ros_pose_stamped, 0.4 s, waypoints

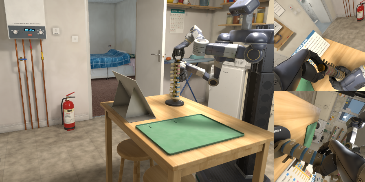R 419 -205 935, 73 58 -37, -62 78 0, 41, tips 15 18 124, 21 73 126, 4 74 126, -12 73 122, -28 72 109. L 426 -201 1092, 0 0 -100, -100 -4 0, 23, tips 15 -26 125, 24 -64 126, 6 -64 126, -9 -40 66, -21 -39 59. Base. Camera 822 1497 1275, -5 -97 -25, -100 5 1
right_pose: {position: {x: 0.4195, y: -0.2052, z: 0.9352}, orientation: {x: -0.274, y: 0.782, z: 0.185, w: 0.528}}
right_gripper: {position: 0.0410}
right_thumb: {thumb_x: 0.0149, thumb_y: 0.0180, thumb_z: 0.1245}
right_index: {index_x: 0.0207, index_y: 0.0734, index_z: 0.1255}
right_middle: {middle_x: 0.0044, middle_y: 0.0745, middle_z: 0.1257}
right_ring: {ring_x: -0.0124, ring_y: 0.0732, ring_z: 0.1215}
right_little: {little_x: -0.0279, little_y: 0.0721, little_z: 0.1089}
left_pose: {position: {x: 0.4264, y: -0.2005, z: 1.0923}, orientation: {x: 0.723, y: -0.691, z: 0.001, w: 0.002}}
left_gripper: {position: 0.0230}
left_thumb: {thumb_x: 0.0153, thumb_y: -0.0260, thumb_z: 0.1249}
left_index: {index_x: 0.0240, index_y: -0.0639, index_z: 0.1255}
left_middle: {middle_x: 0.0059, middle_y: -0.0641, middle_z: 0.1257}
left_ring: {ring_x: -0.0095, ring_y: -0.0402, ring_z: 0.0656}
left_little: {little_x: -0.0212, little_y: -0.0391, little_z: 0.0593}
base: {forward: 0.0000, left: 0.0000, turn_left: 0.000}

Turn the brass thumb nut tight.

right_pose: {position: {x: 0.4194, y: -0.2050, z: 0.9355}, orientation: {x: -0.273, y: 0.782, z: 0.186, w: 0.528}}
right_gripper: {position: 0.0265}
right_thumb: {thumb_x: 0.0159, thumb_y: 0.0474, thumb_z: 0.1165}
right_index: {index_x: 0.0196, index_y: 0.0577, index_z: 0.1215}
right_middle: {middle_x: 0.0046, middle_y: 0.0655, middle_z: 0.1235}
right_ring: {ring_x: -0.0118, ring_y: 0.0693, ring_z: 0.1206}
right_little: {little_x: -0.0282, little_y: 0.0700, little_z: 0.1088}
left_pose: {position: {x: 0.4262, y: -0.2005, z: 1.0922}, orientation: {x: 0.722, y: -0.692, z: 0.001, w: 0.002}}
left_gripper: {position: 0.0040}
left_thumb: {thumb_x: 0.0174, thumb_y: -0.0551, thumb_z: 0.1145}
left_index: {index_x: 0.0221, index_y: -0.0496, index_z: 0.1206}
left_middle: {middle_x: 0.0060, middle_y: -0.0505, middle_z: 0.1194}
left_ring: {ring_x: -0.0095, ring_y: -0.0402, ring_z: 0.0626}
left_little: {little_x: -0.0202, little_y: -0.0391, little_z: 0.0562}
